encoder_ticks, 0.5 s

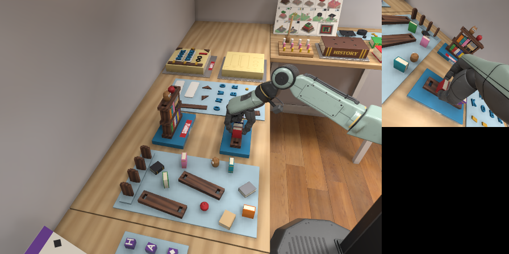R joints 36 -3 107 17 -70 -28, 493 -213 70, 1 -1 -100, 99 -16 1, 16, tips 20 30 148, 21 78 150, 8 54 76, -14 52 67. Torso joints 799. Camera 582 487 690, 9 -75 -66, -100 -9 -3
2463,2010,3263,2245,1256,1725,16,20,30,148,21,78,150,8,54,76,-14,52,67,799

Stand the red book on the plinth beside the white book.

2463,2010,3261,2245,1257,1724,28,20,21,148,19,88,150,8,53,80,-14,50,71,799
